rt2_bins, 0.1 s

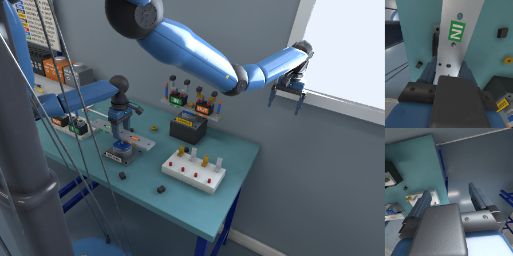R 625 -511 319, 0 0 -100, 0 -100 0, 94. L 339 73 120, 0 1 -100, 100 0 0, 56. Base. Camera -370 -573 779, 77 34 -55, 46 -88 10

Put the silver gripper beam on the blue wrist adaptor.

0 128 128 128 128 128 128 0 128 128 125 128 128 128 131 128 128 128
